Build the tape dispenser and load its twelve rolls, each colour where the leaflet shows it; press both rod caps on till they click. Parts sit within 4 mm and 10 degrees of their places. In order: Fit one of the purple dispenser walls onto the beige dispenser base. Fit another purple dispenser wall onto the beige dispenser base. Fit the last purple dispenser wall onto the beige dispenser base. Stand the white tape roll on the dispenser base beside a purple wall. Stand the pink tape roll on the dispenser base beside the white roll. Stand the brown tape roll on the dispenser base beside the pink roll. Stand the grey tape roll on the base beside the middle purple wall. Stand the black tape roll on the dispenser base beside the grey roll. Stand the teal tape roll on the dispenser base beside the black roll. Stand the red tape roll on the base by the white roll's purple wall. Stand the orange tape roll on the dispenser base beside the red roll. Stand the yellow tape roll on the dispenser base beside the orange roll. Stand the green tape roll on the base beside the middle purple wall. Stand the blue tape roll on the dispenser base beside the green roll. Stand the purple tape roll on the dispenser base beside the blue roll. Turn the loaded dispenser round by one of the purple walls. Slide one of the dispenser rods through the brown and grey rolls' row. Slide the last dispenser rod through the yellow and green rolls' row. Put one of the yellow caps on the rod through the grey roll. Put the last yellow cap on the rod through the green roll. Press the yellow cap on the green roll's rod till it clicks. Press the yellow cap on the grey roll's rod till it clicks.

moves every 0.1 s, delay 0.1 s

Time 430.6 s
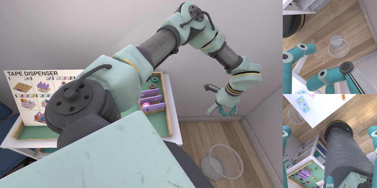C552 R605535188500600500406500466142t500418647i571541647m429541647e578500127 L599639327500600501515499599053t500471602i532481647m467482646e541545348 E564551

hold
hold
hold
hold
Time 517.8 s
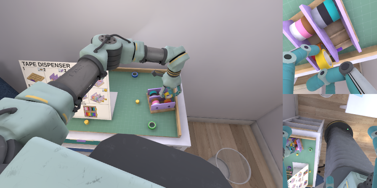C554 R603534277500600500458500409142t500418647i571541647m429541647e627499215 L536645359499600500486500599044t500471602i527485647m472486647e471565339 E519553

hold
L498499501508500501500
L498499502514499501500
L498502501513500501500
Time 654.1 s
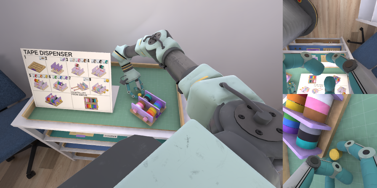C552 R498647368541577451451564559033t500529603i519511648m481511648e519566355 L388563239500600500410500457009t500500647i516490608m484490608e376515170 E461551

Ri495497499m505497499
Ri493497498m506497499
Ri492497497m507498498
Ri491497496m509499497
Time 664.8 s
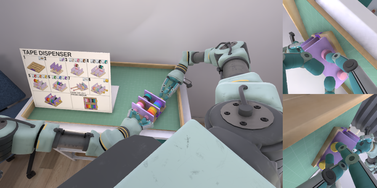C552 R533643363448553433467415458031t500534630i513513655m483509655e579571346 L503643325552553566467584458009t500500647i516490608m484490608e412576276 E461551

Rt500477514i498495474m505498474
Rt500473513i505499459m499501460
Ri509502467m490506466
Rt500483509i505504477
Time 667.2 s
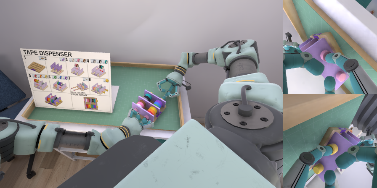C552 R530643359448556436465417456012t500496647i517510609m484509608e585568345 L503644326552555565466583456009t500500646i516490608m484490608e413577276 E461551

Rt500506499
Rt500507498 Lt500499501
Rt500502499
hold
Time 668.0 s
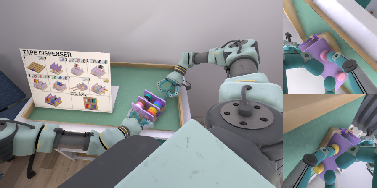C552 R530643359448556436465417456010t500501646i517510609m484509608e584568344 L503644325552555565466583456010t500502648i516490608m484490608e412577275 E461551

Lt500498499
R499497498 L501499499
Lt500497498
hold
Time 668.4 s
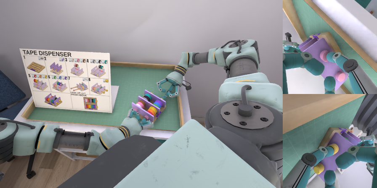C552 R530643359448556436465417456010t500500647i517510609m484509608e584568344 L503644325552555565466583456010t500501648i516490608m484490608e412578275 E461551

R498497502 L497498498
R496498510 L488498498t500498499
R488499519499499501500 L476497502501500499500e483496491
R476500526498499501500 L466497512502500499500t500501500e478492489
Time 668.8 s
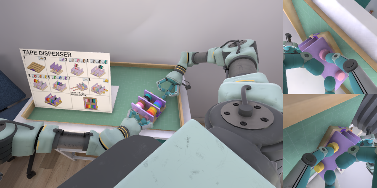C552 R529643361448556436465417456010t500500647i517510609m484509608e580569346 L500644325552555565466583456010t500499646i516490608m484490608e408577273 E461551

R467499524498499502500 L466497520502500499500e481492490
R468499517498499501500 L474497522502500499500t500501501e488494494
R477499507 L485497517e495496498
R489499501 L494497508
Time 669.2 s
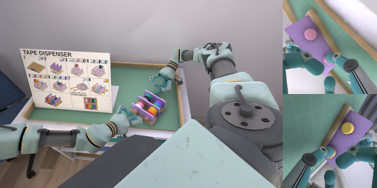C552 R519643369448553433467415458010t500500647i517510609m484509608e566575351 L490644332553553566467585458009t500500647i516490608m484490608e404575270 E461551

hold
hold
hold
hold
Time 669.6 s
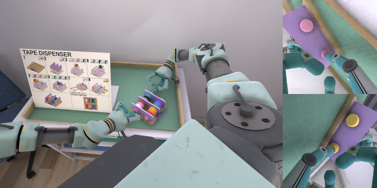C552 R517643370448553433468415459010t500500647i517510609m484509608e565575351 L489643334553553567467585459009t500500647i516490608m484490608e403574271 E461551

hold
R499498498
hold
R499498497
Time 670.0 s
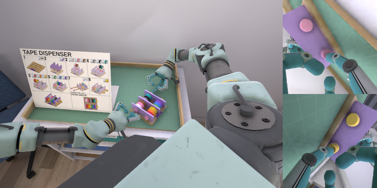C552 R517643370448553433468415459010t500500647i517510609m484509608e565575351 L489643334553553567467585459009t500500647i516490608m484490608e403574270 E461551

hold
hold
hold
R505498504 L502499501
R510498509 L503499503
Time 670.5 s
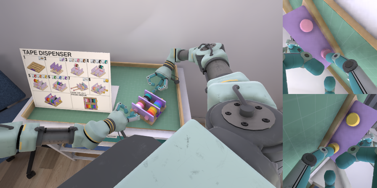C552 R517643370448553433468415459010t500500647i517510609m484509608e564575351 L489643334553553567467585459009t500500647i516490608m484490608e403574271 E461551

R509498508501501500500 L503499503
hold
hold
hold
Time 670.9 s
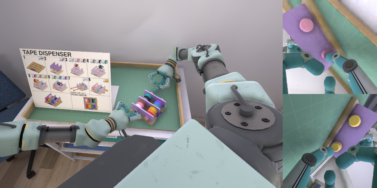C552 R519643373447553434467415458010t500500647i517510609m484509608e562576351 L490643335553553567467585459009t500500647i516490608m484490608e404574271 E461551

hold
L500499499
hold
R500497497
R500497496
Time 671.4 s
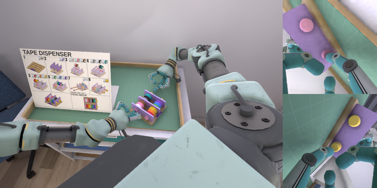C552 R519643373447553434467415458010t500500647i517510609m484509608e562576351 L490643335553553567467585459009t500500647i516490608m484490608e404574271 E461551

hold
hold
hold
hold
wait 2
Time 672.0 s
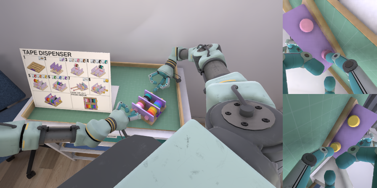C552 R519643373447553434467415458010t500500647i517510609m484509608e563576351 L490643335553553567467585459009t500500647i516490608m484490608e404574271 E461551

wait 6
R494498493500498500500 L500499498500498500500
R490498488500496500500 L501499497500496501500
R488498487 L502499496
R491498489 L502499497500498500500
R494498492 L502499500
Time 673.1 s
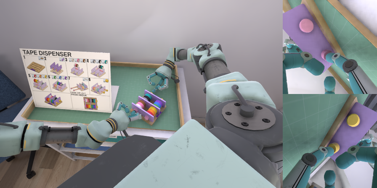C552 R516643370450553432469415457010t500500647i517510609m484509608e563575351 L490644335550553568468585457009t500500647i516490608m484490608e405575272 E461551

R495498492 L503498503
R494498491 L504498505
R493499490 L506498507
R492499488 L507498508
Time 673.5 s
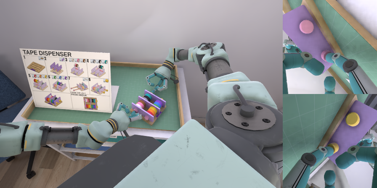C552 R516643369449554433468416457010t500499647i517510609m484509608e565574351 L490644335550554568469584456009t500500646i516490608m484490608e405575272 E461551

R490500487 L508498510t500501500
R489500486t500502500 L509497511
R488501485t500503500 L510497512t500501501
R487501484 L510497513t500500501
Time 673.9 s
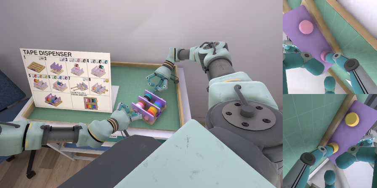C552 R516643369449555434467417456011t500498647i517510609m484509608e567573351 L490644335550554568468584456009t500500645i516490608m484490608e406575273 E461551

R486501483t500504500 L510497513t500500502
L511497513
Rt500505499
hold
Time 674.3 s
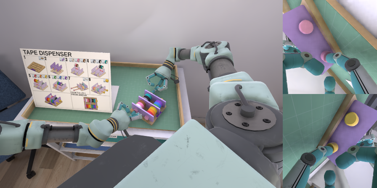C552 R516643369449556434467417455011t500498648i517510609m484509608e568573351 L490644335550555567468584455009t500500645i516490608m484490608e406574273 E461551

Rt500506498 Lt500499503
hold
Rt500507498
R488502485 L509497511t500500503
R491501488 L508497509
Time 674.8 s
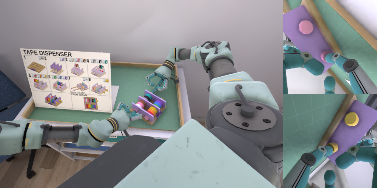C552 R516643369449556435466417455011t500498648i517510609m484509608e568573351 L490644335550555567468584455010t500499646i516490608m484490608e406574273 E461551

R493501490t500508497 L506498506t500501502
R495500493 L504499504t500502502e505503502
R498500495 L502499501
R501499498 L500499498
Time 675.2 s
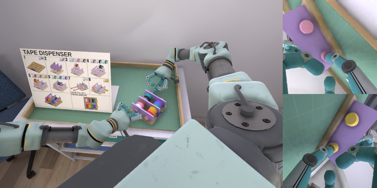C552 R516643369449554433468416456011t500502647i517510609m484509608e566574351 L490644335550554568469584456010t500499647i516490608m484490608e406575272 E461551

R504499502501499499500t500505497 L496499493t500501500
R506497507503499497500t500501499 L492499488501500500500
R505496508507500495500t500496501 L489497484t500500499
R502495505509500493500t500494503 L490497484t500500499
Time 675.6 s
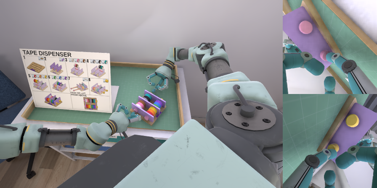C552 R518643371451556433467417455014t500506644i517510609m484509608e564573351 L488644332550553569469585457009t500500648i516490608m484490608e402576269 E461551

R501496501508500495500t500495502 L493497489
hold
hold
R500498499
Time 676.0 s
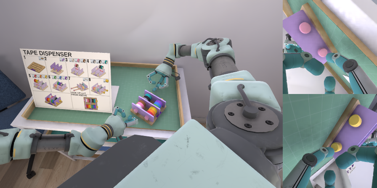C552 R518643373454564438462423448010t500500647i517510609m484509608e568570351 L486644329550553569469585457009t500500647i516490608m484490608e400576268 E461551

hold
hold
hold
Rt500497499i490494503m510494503
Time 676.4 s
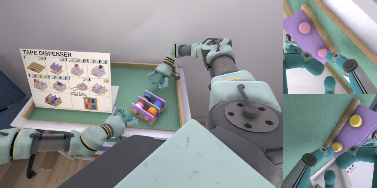C552 R518643373454564438462423448010t500500647i517510609m484509608e568570351 L486644329550553569469585457009t500500647i516490608m484490608e400576267 E461551

Rt500480503
Ri490494503m510494503
Rt500487501i495497505m505497506
Rt500497498i497499506m503499507
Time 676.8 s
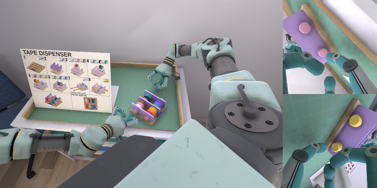C552 R518642373454564438462423448008t500482649i509504616m492503615e568570351 L486644329550553569469585457009t500500647i516490608m484490608e400576267 E461551

Rt500502497i498500507m501501508
Rt500504496i499501507m500502508
Rt500505496i501501508m499502508
Rt500505496i502502508m497502508
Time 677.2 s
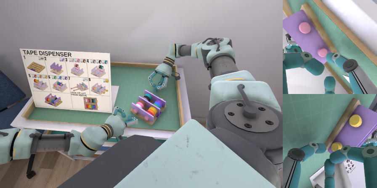C552 R518642373454564438462423448006t500486644i508505626m492505625e568570351 L486644329550553569469585457009t500500647i516490608m484490608e400576267 E461551

Ri503502508m496502508
Ri504503508m496502508
Ri505503508m495503508
Ri506503507m495503507
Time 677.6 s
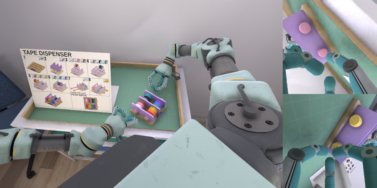C552 R518643373454564438462423448012t500489642i513508637m487508636e568570351 L486644329550553569469585457009t500500647i516490608m484490608e400576267 E461551

Ri506503507m494503507
Ri507504507m494504507
Ri506503505m494504506
R500498499t500497502
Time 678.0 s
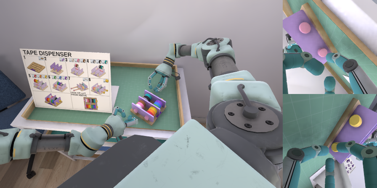C552 R518643373454564438462423448024t500489642i522512645m479512645e568570351 L486644329550553569469585457009t500500647i516490608m484490608e400576267 E461551

Rt500493505
hold
Rt500497502
hold
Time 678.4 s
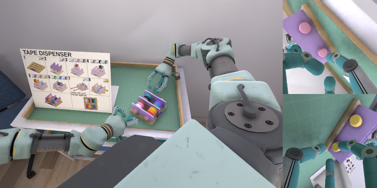C552 R518642373454564438462423448030t500483646i523513646m478513646e568570351 L486644329550553569469585457009t500500647i516490608m484490608e400576267 E461551

hold
Rt500521492
Rt500534478
Rt500535468
Rt500526469
Rt500513480
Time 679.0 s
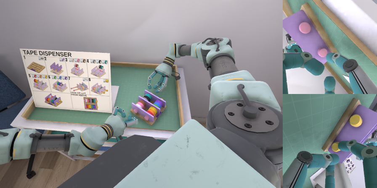C552 R518642373454564438462423448032t500520620i523513646m478513646e568570351 L486644329550553569469585457009t500500647i516490608m484490608e400576267 E461551

Rt500505487
hold
Rt500500496
hold
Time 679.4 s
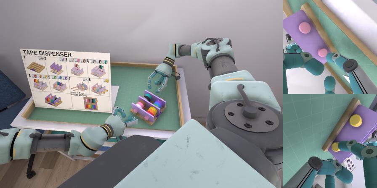C552 R518642373454564438462423448038t500529602i523513646m478513646e568570351 L486644329550553569469585457009t500500647i516490608m484490608e400576267 E461551

hold
R496502492t500498500
R492506486500499500500
R489508483t500499499
R490506485t500500497
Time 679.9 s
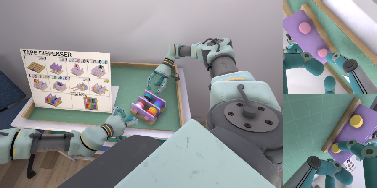C552 R517644371455564438463423448037t500527601i523513646m478513646e569571351 L486644329550553569469585457009t500500647i516490608m484490608e400576267 E461551

R493503490
hold
hold
Rt500500501
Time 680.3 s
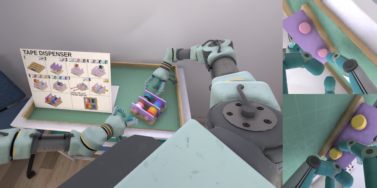C552 R514646368455564438463423448037t500527598i523513646m478513646e569571350 L486644329550553569469585457009t500500647i516490608m484490608e400576268 E461551

Rt500501502
Ri496498501m504497501
Rt500501502
Rt500500502i496498501m504497501
Rt500500502i495497500m506497500
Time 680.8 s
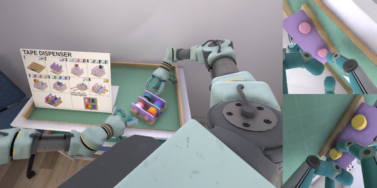C552 R514646368455564438463423448033t500528601i520511647m481511648e569571350 L486644329550553569469585457009t500500647i516490608m484490608e400576268 E461551

Ri494497499m506497499
Ri495497499
Ri493497499m507496498
Rm509496497
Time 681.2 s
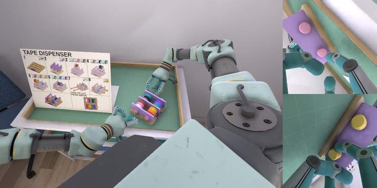C552 R514646368455564438463423448028t500528603i517509648m484509648e569571351 L486644329550553569469585457009t500500647i516490608m484490608e400576268 E461551

Ri492497498m510496496
Ri489497496m511497495
hold
Ri488498495m511498495
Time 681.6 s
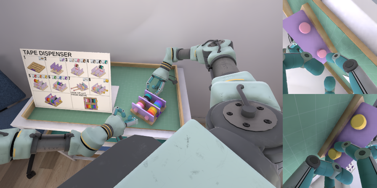C552 R514646368455564438463423448027t500528603i517508648m485508647e569571351 L486644329550553569469585457009t500500647i516490608m484490608e400576268 E461551

hold
hold
R501499500
R503499501
R504499502
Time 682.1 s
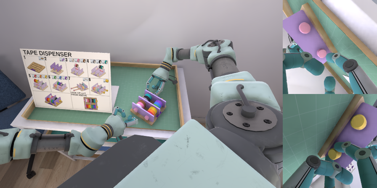C552 R515646368455564438463423448027t500528603i516509648m485508647e569572351 L486644329550553569469585457009t500500647i516490608m484490608e400576268 E461551

R504498503
hold
hold
hold
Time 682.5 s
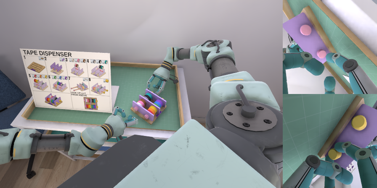C552 R516646369455564438463423448027t500528603i516509648m485508647e569572351 L486644329550553569469585457009t500500647i516490608m484490608e400576268 E461551

Ri505503500m495503500
Ri504503499m496503499
Ri504503499m496503499
Ri504502500m494503500
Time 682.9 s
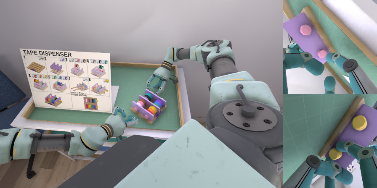C552 R516646369455564438463423448033t500528603i520512647m481511646e569572351 L486644329550553569469585457009t500500647i516490608m484490608e400576268 E461551

Rm496502501
Ri502501500
Ri501500499m499501500
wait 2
R504491505
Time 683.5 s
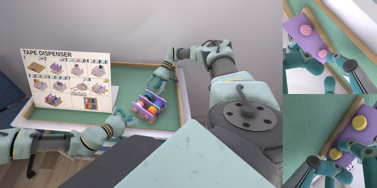C552 R516646369455564438463423448038t500528603i523513647m477513647e569572351 L486644329550553569469585457009t500500647i516490608m484490608e400576267 E461551

R510484510
R517482506500501499500
R524488496500502499500
R528495484500503499500
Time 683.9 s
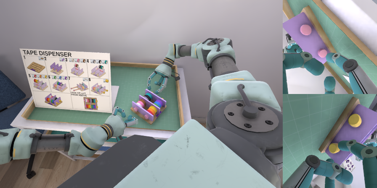C552 R520642372455564438462423448038t500528603i523513647m477513647e572569350 L486644329550553569469585457009t500500647i516490608m484490608e400576267 E461551

R530500477500503500500
R527502475500503500500
R523502478
R513501486
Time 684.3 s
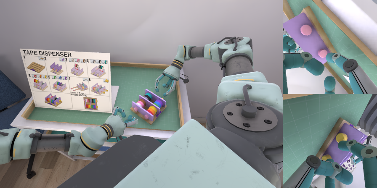C552 R530642365452564440460423450038t500528603i523513647m477513647e584566345 L486644329550553569469585457009t500500647i516490608m484490608e400576268 E461551

R506500493500501500500
hold
R500498499
hold
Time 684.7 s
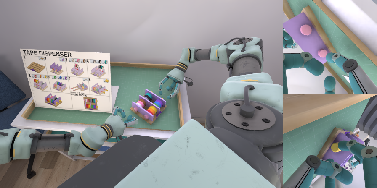C552 R533643363452564440459423450038t500528603i523513647m477513647e586566344 L486644329550553569469585457009t500500647i516490608m484490608e400576267 E461551

R499499498
R496502493
R492506488500502500500
R490507485
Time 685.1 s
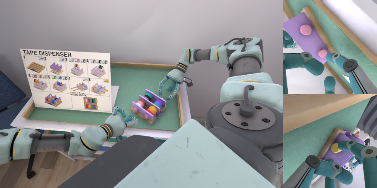C552 R532644361451564441459423450038t500528603i523513647m477513647e586566343 L486644329550553569469585457009t500500647i516490608m484490608e400576267 E461551

R491506486
R494503491
R497500495
hold
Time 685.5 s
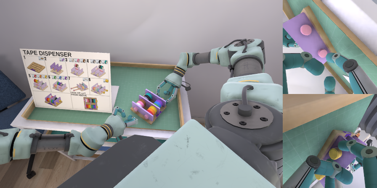C552 R529646358451564441459423451038t500528603i523513647m477513647e587566343 L486644329550553569469585457009t500500647i516490608m484490608e400576268 E461551

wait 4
R500499499
hold
hold
hold
Ri495498501m504498501
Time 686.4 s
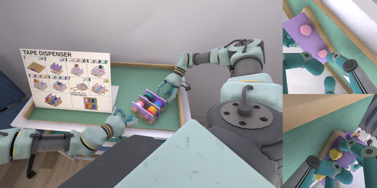C552 R529646358451564441459423451038t500528603i523513647m477513647e587567343 L486644329550553569469585457009t500500647i516490608m484490608e400576268 E461551

hold
Ri495498501m505497501
Ri494496499m506496499
Ri495497499m506497499
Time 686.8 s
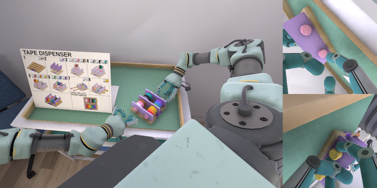C552 R529646358451564441459423451029t500528603i517510648m483510648e587567343 L486644329550553569469585457009t500500647i516490608m484490608e400576268 E461551

Ri495497499m506497498
Ri493496498m508496498
Ri492496497m509496497
Ri490496496m510497496
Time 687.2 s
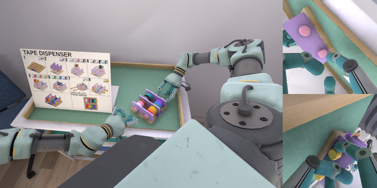C552 R529646358451564441459423451027t500528603i516508648m484508648e587567343 L486644329550553569469585457009t500500647i516490608m484490608e400576268 E461551

Ri489497495m511497495
Ri488498495
Ri488499495m512498495
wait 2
R501499501
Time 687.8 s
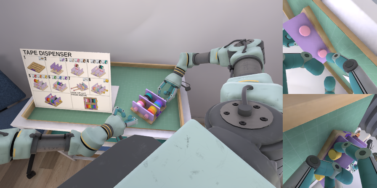C552 R529646358451564441459423451027t500528603i516509648m484508648e587567343 L486644329550553569469585457009t500500647i516490608m484490608e400576268 E461551

R503499502
R504498503
R504498502
R502498502
